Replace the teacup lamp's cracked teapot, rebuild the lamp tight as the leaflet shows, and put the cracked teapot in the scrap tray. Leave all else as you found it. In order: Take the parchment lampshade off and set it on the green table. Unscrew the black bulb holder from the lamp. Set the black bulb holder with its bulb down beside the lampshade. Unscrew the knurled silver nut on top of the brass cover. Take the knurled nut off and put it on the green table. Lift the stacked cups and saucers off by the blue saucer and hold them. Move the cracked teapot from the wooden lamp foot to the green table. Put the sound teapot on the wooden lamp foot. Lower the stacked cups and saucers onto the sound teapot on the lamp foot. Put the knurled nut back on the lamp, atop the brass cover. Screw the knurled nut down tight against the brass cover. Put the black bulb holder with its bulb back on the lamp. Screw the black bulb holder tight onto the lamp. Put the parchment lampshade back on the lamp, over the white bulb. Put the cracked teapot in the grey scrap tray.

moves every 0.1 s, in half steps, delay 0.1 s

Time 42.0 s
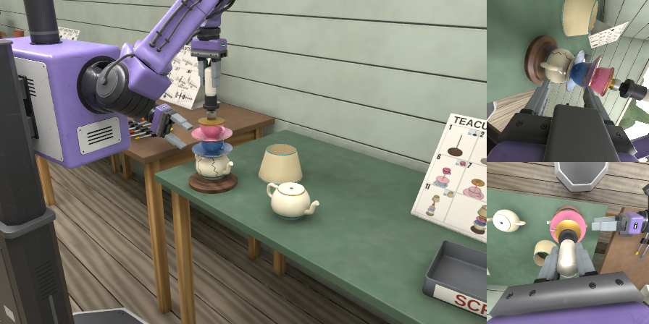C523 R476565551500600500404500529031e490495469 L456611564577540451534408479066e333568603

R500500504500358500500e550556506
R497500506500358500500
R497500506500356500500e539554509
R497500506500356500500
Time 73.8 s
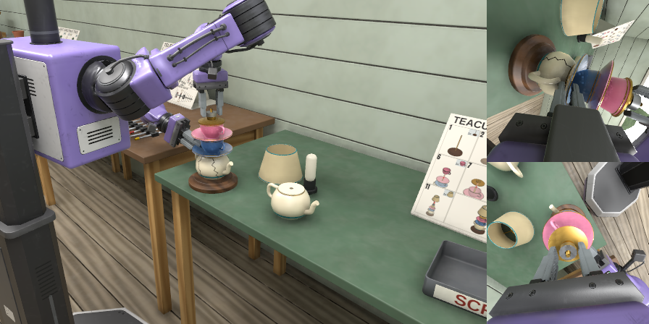C523 R476588551500600500401500489039e501511474 L468617556578540451534408479014e347571603

R500498500500642500500e467452506
R500500500500644500500
R500500498500644500500e459450507
R500500500500644500500
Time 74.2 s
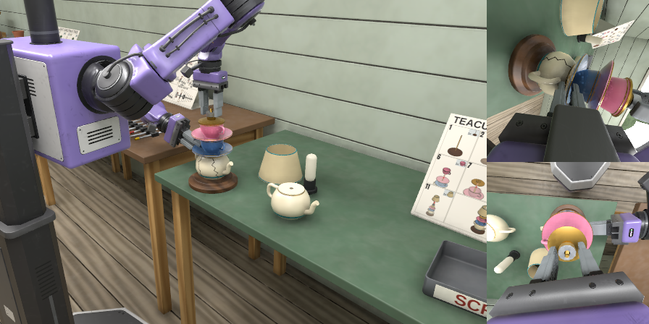C523 R477588551500600500430500571039e495501476 L468617556578540451534408479014e347571603

R498498500500642500500e448450510
R500498500500642500500
R500498500500642500500e440452515
R500500500500620500500
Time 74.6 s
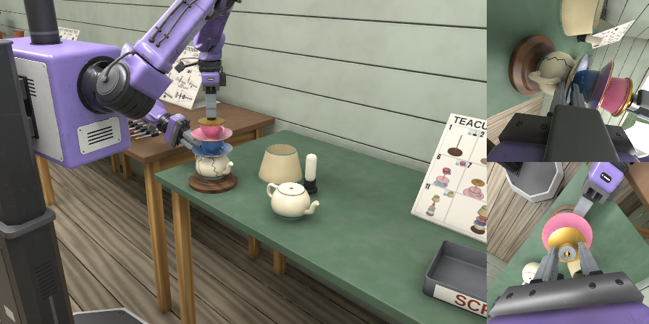C523 R476587551500600500512500599039e484492478 L468617556578540451533408479014e347571603

R500500500500574500500
hold
hold
hold
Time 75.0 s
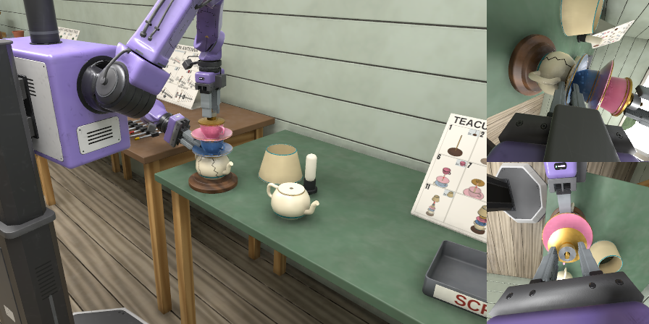C523 R476587551500600500543500590039e480489480 L468617556578540451534408479014e347571603

hold
R500498500500498500475
hold
R500500500
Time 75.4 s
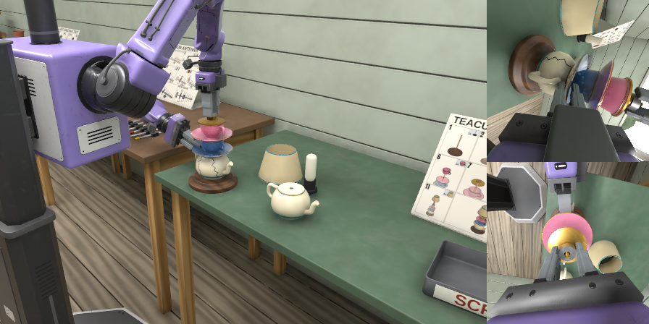C523 R476587551500600500543501590029e480489480 L467617556578540451533408479014e347571603

hold
R502500502502478500500
R502500502502430500500e538524486
R502500502502388500500
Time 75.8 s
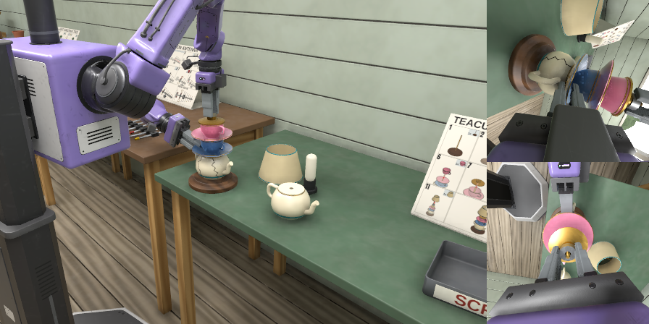C523 R476587551500600500528500596028e482491479 L467617556578540451533408479014e347571603

R502500502502364500500e565550481
R502500502502358500500
R502500502502356500500e560558485
R502500504500356500500
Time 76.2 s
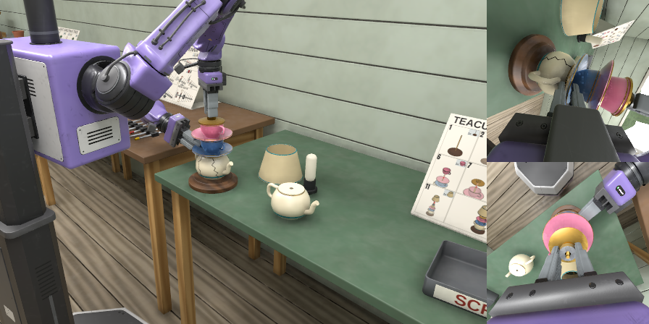C523 R476587551500600500446501584028e492499476 L467617556578540451533408479014e347571603

R502500504500356502500e550560490
R502500504500354502500
R500500504500354502500e539556493
R500500504502356500500
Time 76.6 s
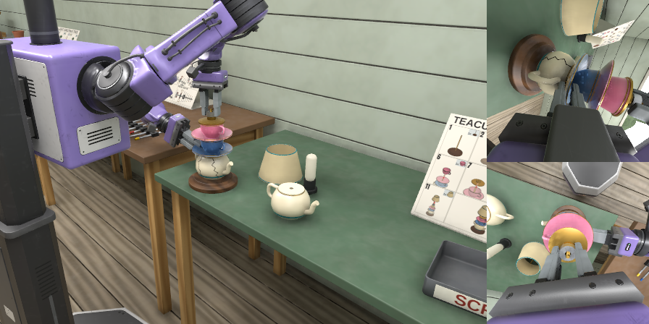C523 R477587551500600499400500510029e500509474 L468617556578540451534408479014e347571603

R500500504502356502500e531552496
R500500504500356502500
R500500504500356502500e524552499
R500500504500356502500
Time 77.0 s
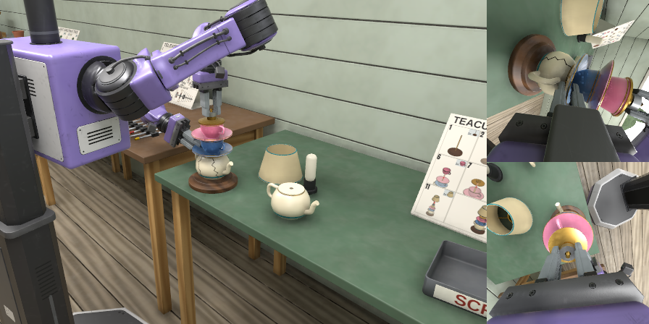C523 R477587551501600500430500429028e505517474 L468617556578540451534408479014e347571603

R500500504500354502500e520550500 L500500502
R498500504500354502500
R498500504500356502500e516546502
R498500504500356502500
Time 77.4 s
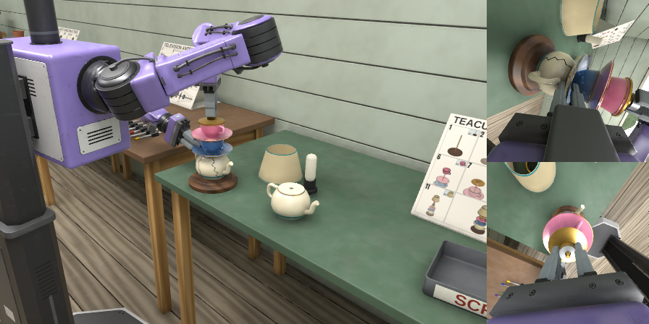C523 R477587551501600500512500401028e508525474 L468617556577540451534408479014e347571603

R498500502500356502500
R498500502500356500500e510542501
R498500502500354500500
R498500502500354500500e507546505
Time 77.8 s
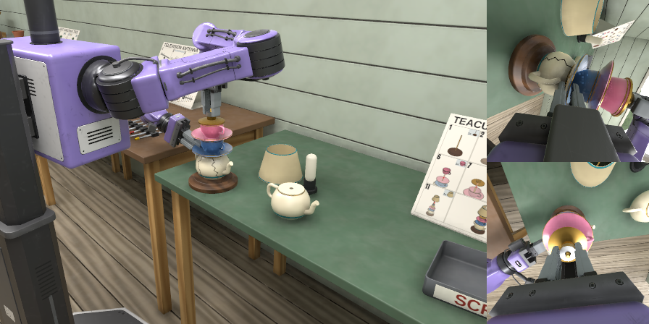C523 R477587551500600500585500448028e510532474 L468617556578540451534408479014e347571603

R500500502500356500500
R500500502500356500500
R500500502500356500500e503542506
R500500502500356500500
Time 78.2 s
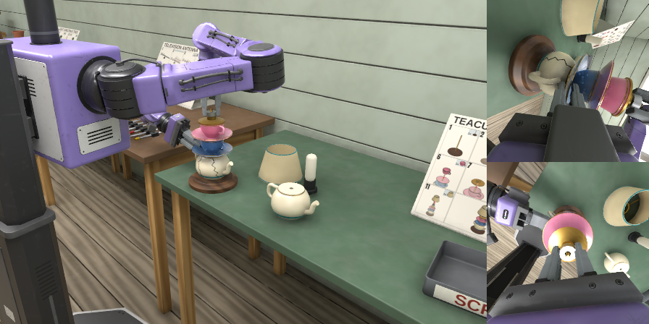C523 R476587551500600500590500545028e511539475 L468617556578540451534408479014e347571603

R500500502500356500500
R500500502500378500500e499534510
R502500502500426500500
hold
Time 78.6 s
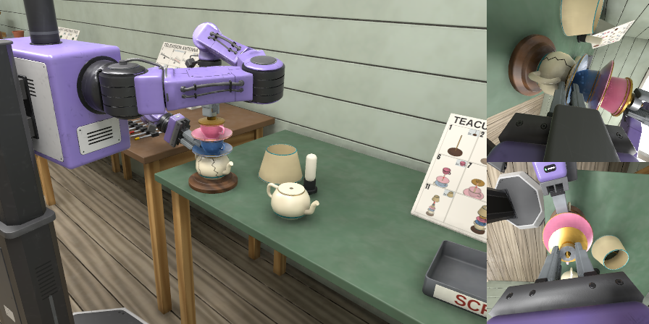C523 R476587551500600500544500590028e511546476 L468617556578540451534408479014e347571603

R502500502500492500500
hold
hold
hold
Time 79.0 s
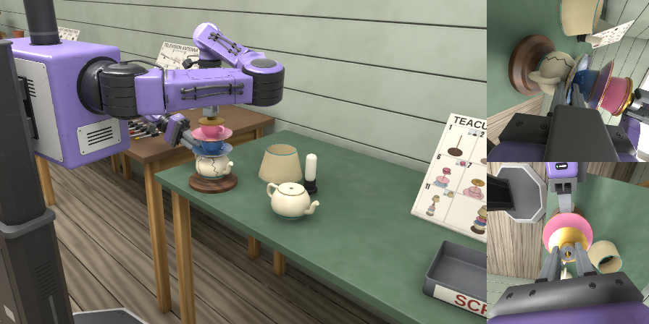C523 R476587551500600500543500590028e511546476 L468617556578540451533408479014e347571603

R502500502500500500511
hold
hold
hold
R498500500500524500500
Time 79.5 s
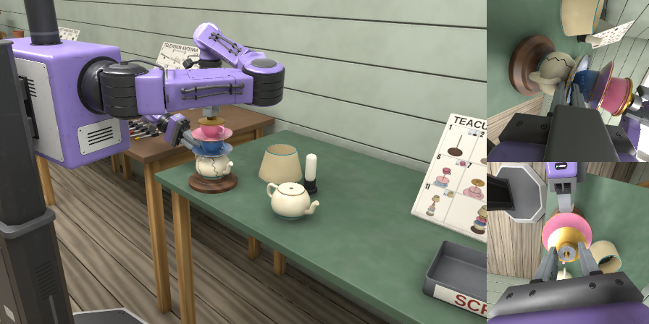C523 R477587552500600500543500591039e511546476 L468617556578540451534408479014e347571603

R498500500500570500500
R500498500500614500500e501472494
R500498500500636500500
R500498498500642500500
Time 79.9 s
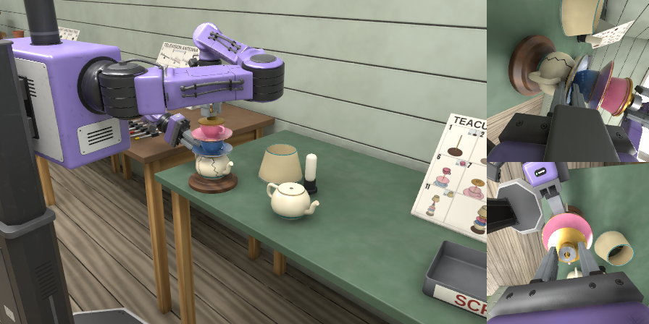C523 R477587551500600500579500562039e511542475 L468617556578540451534408479014e347571603

R500500498500642500500e497460494
R500500500500644500500
R500500500500644500500e494464497
R500498500500644500500
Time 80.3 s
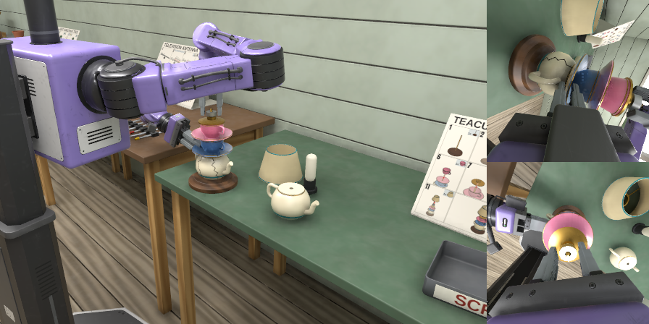C523 R477587551500600500594500466039e510534474 L468617556578540451534408479014e347571603

R500498500500642500500e492462497
R500500500500642500500
R500500500500642500500e490462499
R500500500500644500500
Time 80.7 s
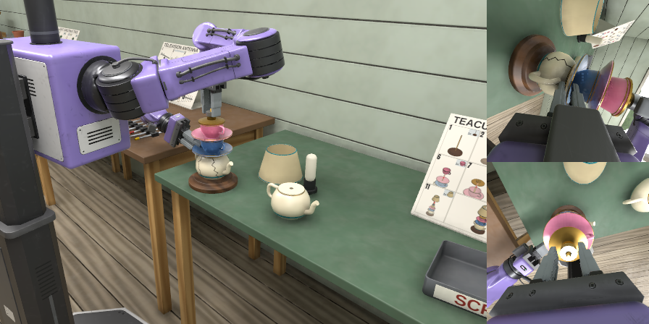C523 R477587551500600500543500410039e508527474 L468617556578540451534408479014e347571603

R498500500500644500500e488462501
R498498500500644500500
R500498500500642500500e484460500
R500498500500642500500
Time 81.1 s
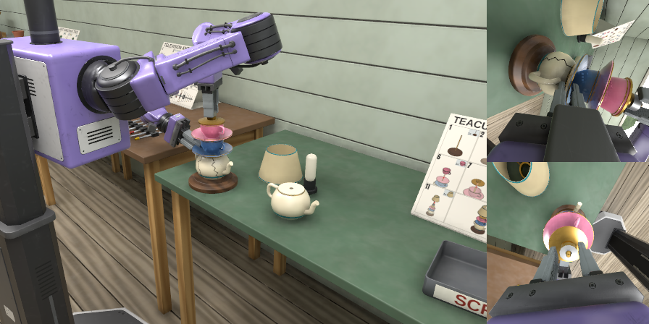C523 R476587551500600500456500410039e506519474 L468617556578540451534408479014e347571603

R500500500500642500500e480458502
R500500500500644500500
R500500500500644500500e473454503
R500498500500642500500
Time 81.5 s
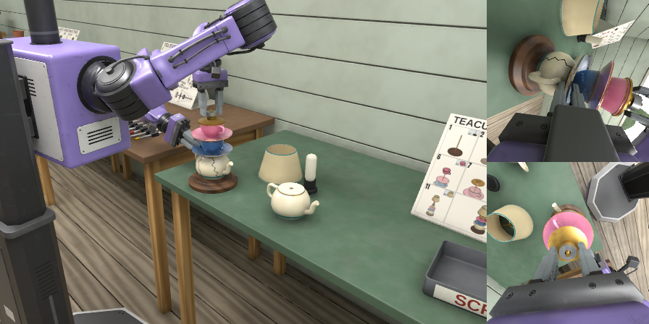C523 R476587551500600500402500479039e501511474 L468617556578540451534408479014e347571603

R500498500500642500500e467452504
R500498500500642500500
R500500500500644500500e459450507
R500500500500644500500
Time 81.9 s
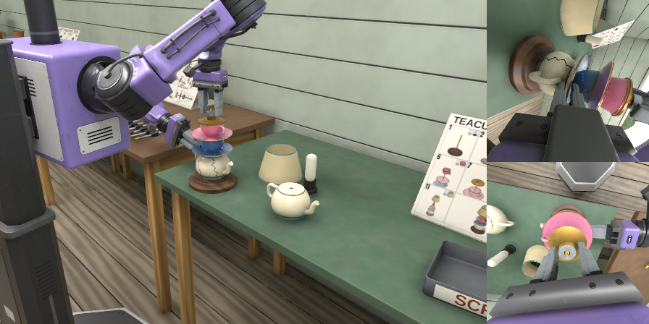C523 R476587551500600500422500563039e495502475 L468617556578540451534408479014e347571603

R500500498500642500500e450450510
R500498500500642500500
R500498500500642500500e440452513
R500498500500620498500
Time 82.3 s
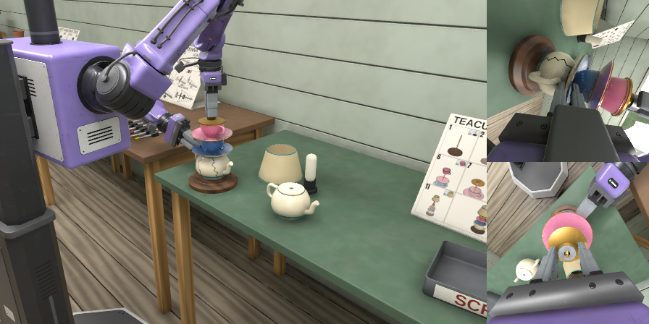C523 R477587551500600500501500600039e484492478 L468617556578540451534408479014e347571603

R500500500502574498500
hold
hold
hold
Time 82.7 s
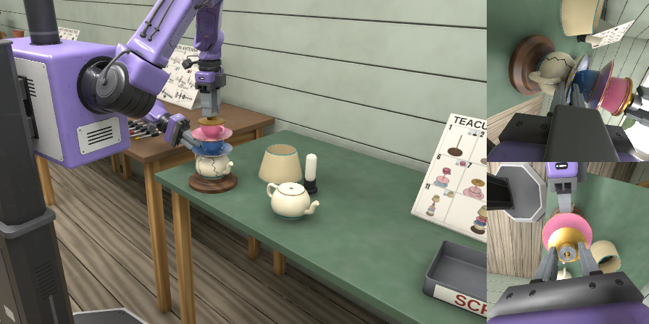C523 R476587551500600500543499590039e479489479 L467617556578540451533408479014e347571603

hold
R500500500500500500475
hold
R500500500500500500500
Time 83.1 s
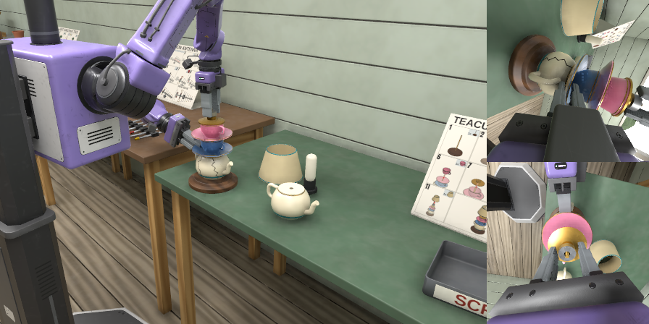C523 R476587551500600500543500590029e479489479 L468617556578540451533408479014e347571603

hold
R500498502500476500500e519510496
R500498502500430500500
R500498502500388502500e558540485
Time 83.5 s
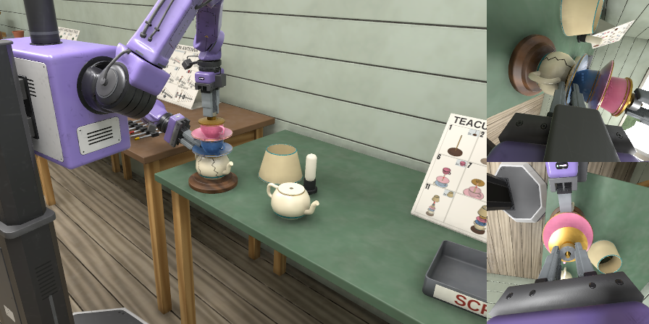C523 R476587551500600500536500593028e482491478 L467617556578540451533408479014e347571603

R500498502500364502500
R500498502500356500500e562556485
R500498502500356500500
R500498502500356500500e554558490
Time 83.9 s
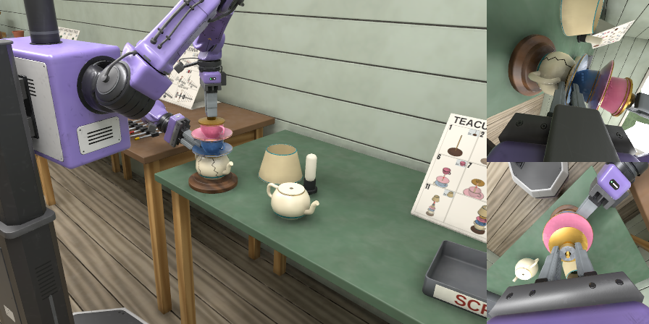C523 R476587551500600500455500590028e493500475 L468617556578540451534408479014e347571603

R500498502500356500500
R500498504500356500500e541556495
R500498504500356500500
R500498504500356500500e532554498
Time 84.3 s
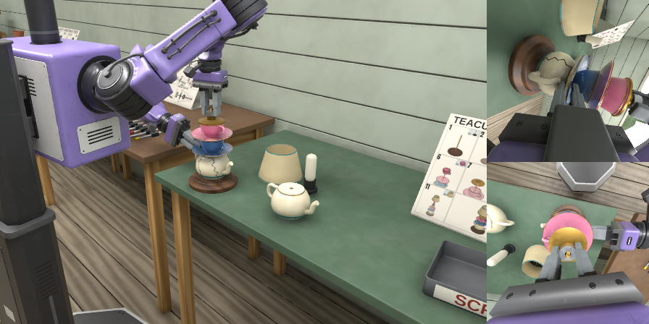C523 R477587551500600500402500521028e500509474 L468617556577540451534408479014e347571603

R500498504500356500500
R500498504500356500500e526550499
R500498504500356500500
R500498504500356500500e520548500
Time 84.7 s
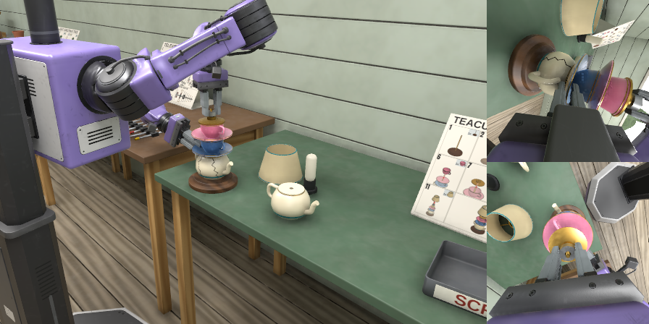C523 R477587551500600500422500437028e505518473 L468617556578540451534408479014e347571603

R500498504500356500500
R500498504500354500500
R500498504500354500500e514542504
R500498502500356500500
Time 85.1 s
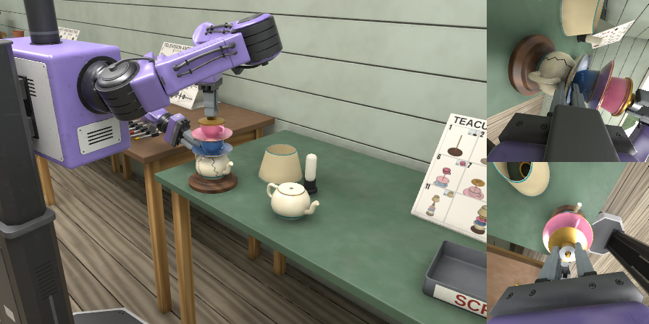C523 R477587551500600500501500400028e508525474 L468617556578540451534408479014e347571603

R500498502500356500500e512544501
R500498502500356500500
R500498502500356500500e507542505
R500498502500356500500
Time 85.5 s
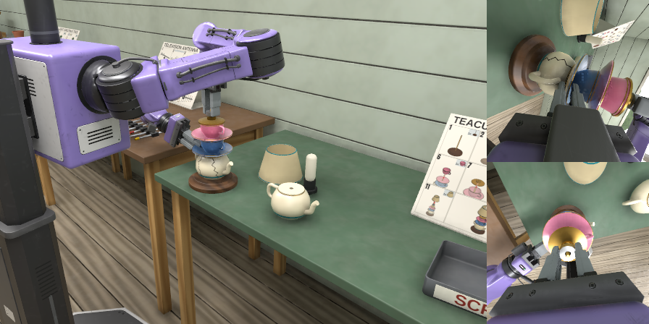C523 R477587551500600500579500439028e510533474 L468617556578540451534408479014e347571603

R500498502500356500500
R500498502500356500500e505542505
R500498502500356500500
R500498502500356500500
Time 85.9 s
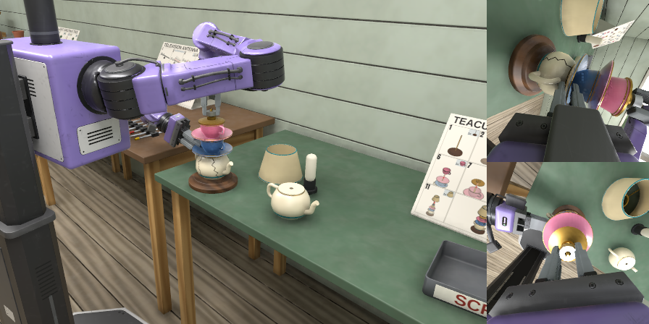C523 R476587551500600500597500523028e511540475 L468617556578540451534408479014e347571603

R500498502500356500500e501540506
R500498502500378500500
R500498502500424500500
hold
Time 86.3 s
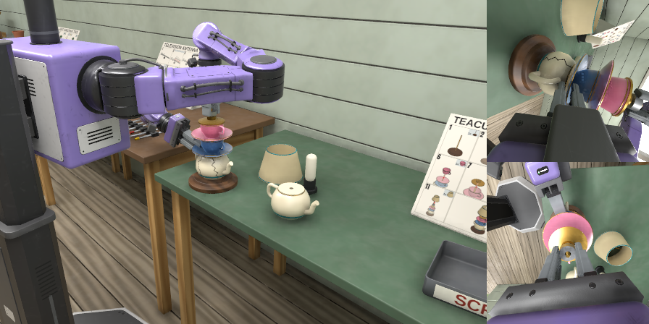C523 R476587551500600500549500587028e511546476 L468617556578540451534408479014e347571603

hold
hold
R502498502500500500511
hold
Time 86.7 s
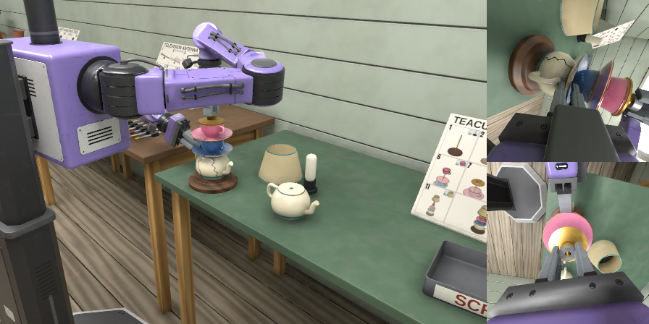C523 R476587551500600500543500590029e511546476 L468617556578540451534408479014e347571603

R500500502
hold
R498500498500506500500
R498500498500544500500
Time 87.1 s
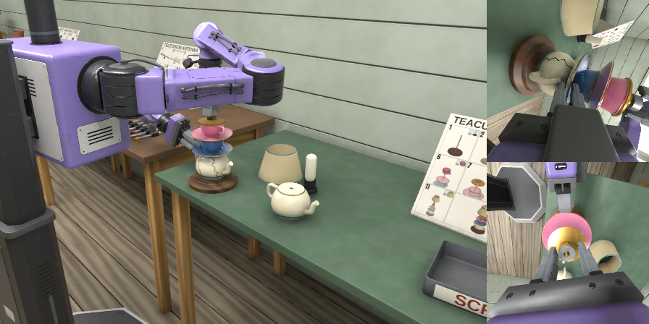C523 R477587551500600500544500590039e511546476 L468617556578540451534408479014e347571603

R500500500500592500500e500480496
R500500500500626500500
R500500500500638500500
R500498500500640500500e496458496
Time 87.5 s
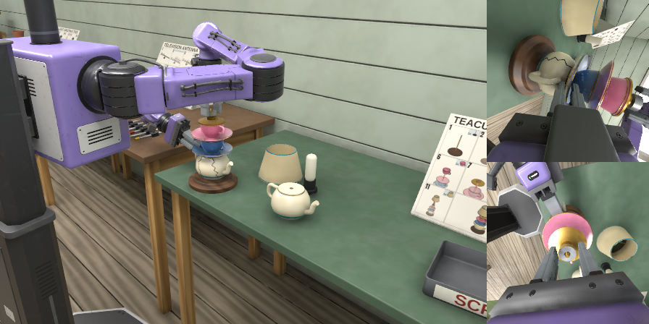C523 R477587551500600500585500553039e511541475 L468617556578540451534408479014e347571603

R500498500500640500500
R500498500500642500500e497466494
R500498500500642500500
R500500500500640500500
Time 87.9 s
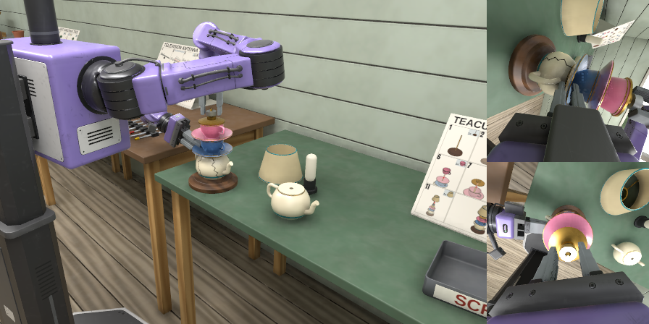C523 R477587551500600500595500468039e510534474 L468617556578540451533408479014e347571603

R500500500500640498500e492462497
R498500500500640498500
R498500500500642500500
R500498500500642500500e488460499
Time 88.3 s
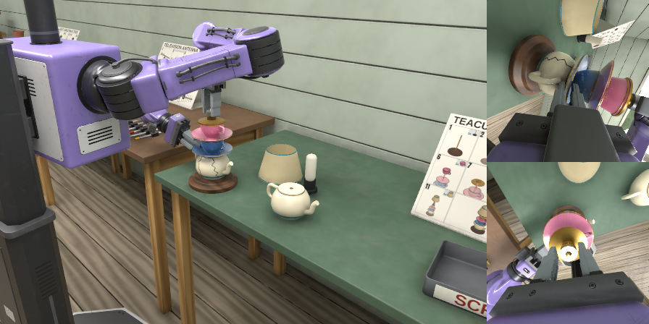C523 R476587551500600500536500407039e508526474 L468617556578540451534408479014e347571603

R500498500500640500500
R500498500500640500500e486462498
R500500500500640500500
R500500500500640500500e482460500
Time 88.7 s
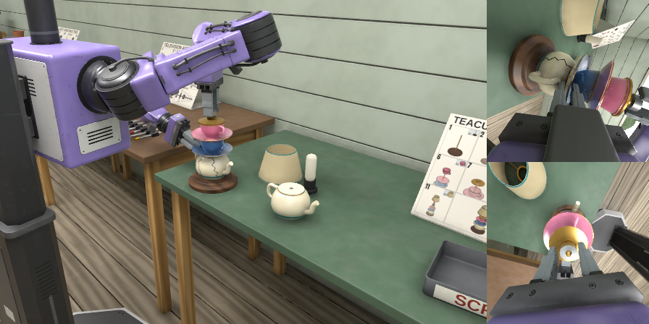C523 R477587551500600500451500413039e505519474 L468617556578540451534408479014e347571603

R500500500500640500500
R500498500500642500500e478456501
R500498500500642500500
R500500500500640500500e471454503
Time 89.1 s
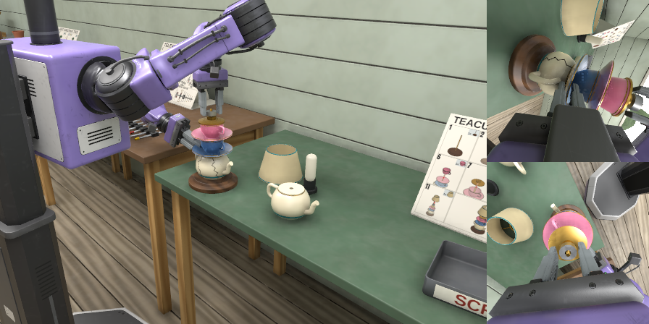C523 R477587551500600500401500483039e501511474 L468617556578540451534408479014e347571603

R500500498500640500500
R500500500500640500500e463452506
R500498500500640500500
R500498500500640500500e455450509
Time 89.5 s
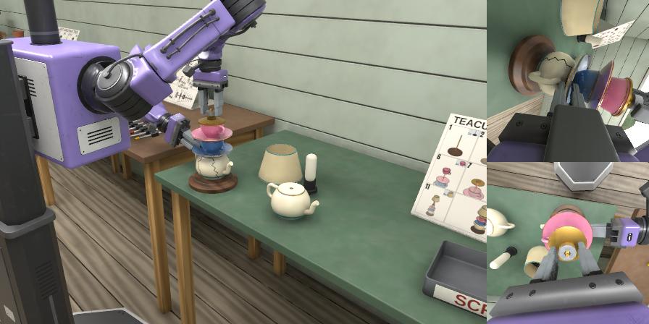C523 R477587551500600500424500565039e494502475 L468617556578540451534408479014e347571603

R500498500500642500500
R498500500500642500500e446452514
R500500500500640500500
R500500500500640500500e438456517
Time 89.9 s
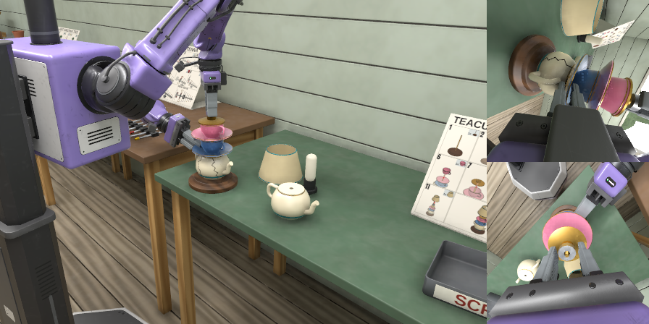C523 R476587551500600500503500600039e484492478 L468617556578540451533408479014e347571603

R500498500500640500500
R500498500500640500500
R500500498500634498500e393456534
R500500500500596498500e408468529
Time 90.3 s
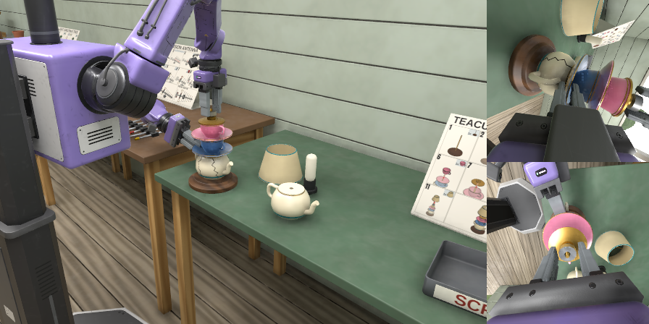C523 R476587551500600500585500553039e470484482 L468617556577540451534408479014e347571603

R500498500500550498500
hold
hold
hold
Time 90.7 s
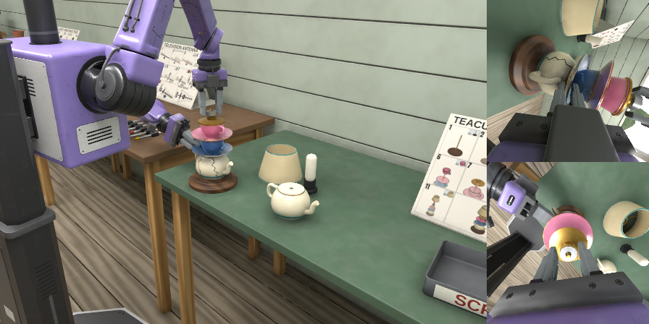C523 R476587551500600500594500533039e463482485 L467617556578540451533408479014e347571603

R500500500500498500475
hold
hold
hold
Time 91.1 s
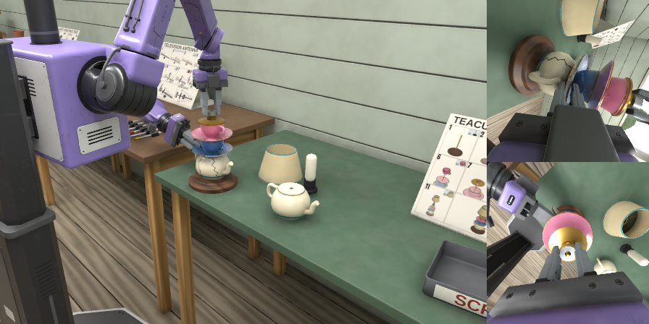C523 R476587551500600500594500533028e463482485 L467617556578540451533408479014e347571603

R500500500500494500500
R500500500500456500500e504500498
R500500500500408500500
R500500500500374500500e563520479
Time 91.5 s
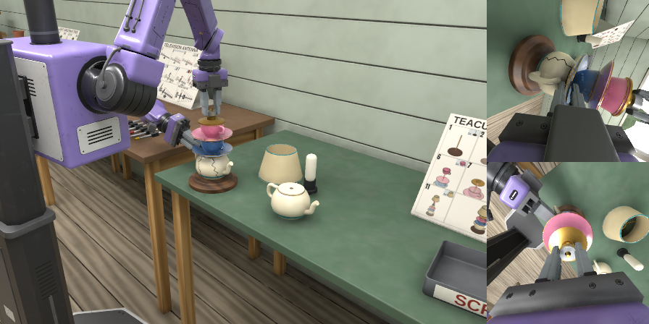C523 R476587551501600500583500555029e464483484 L467617556578540451533408479014e347571603

R500500500500362502500
R500500500500360502500e586536472
R502500500500360502500
R502500502500360502500e577546479
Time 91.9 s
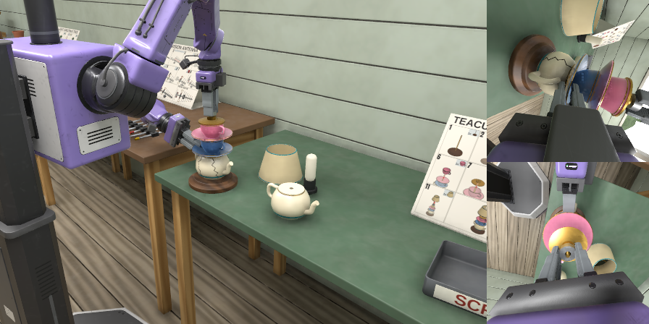C523 R476587551500600500511500599029e478488479 L468617556578540451533408479014e347571603

R502500502500360500500
R502500502500360500500
R502500502500360500500
R502500504500358500500e554550490
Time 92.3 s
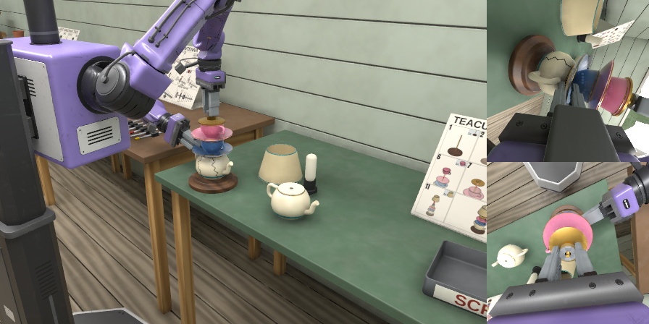C523 R476587551500600500431500572028e489496476 L468617556578540451534408479014e347571603

R502500504500358500500
R502500504500360500500e547556493
R500500504500360500500
R500500504500360500500e539556496
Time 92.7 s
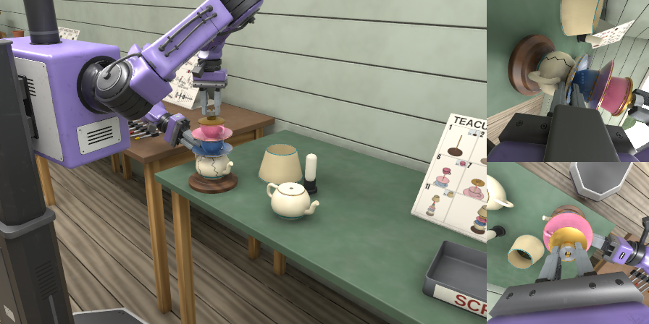C523 R477587551500600500400500492028e498506474 L468617556578540451534408479014e347571603

R500500504500358500500
R500500504500360500500
R500500504500360500500e526548499
R498500504500360500500
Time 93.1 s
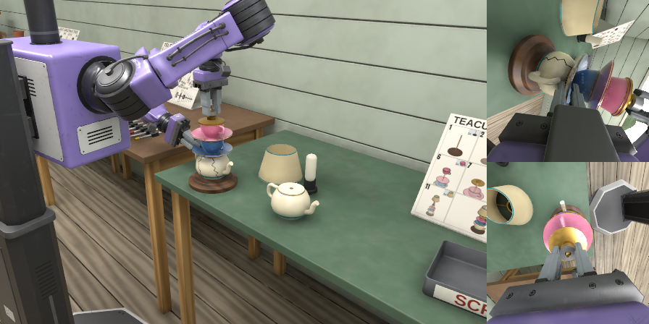C523 R477586551500600500443500418028e503514473 L468617556578540451534408479014e347571603

R498500504500358500500e522548501
R498500504500358500500
R498500504500358500500e518548502
R498500502500358500500
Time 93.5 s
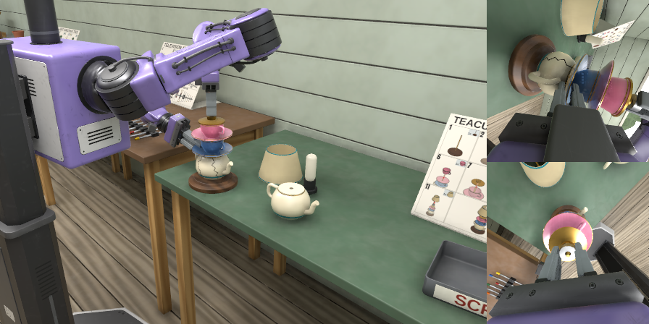C523 R477586551500600500528500404028e507522473 L468617556578540451534408479014e347571603

R498500502500360500500
R498500502500360500500e512542503
R498500502500358500500
R498500502500358500500
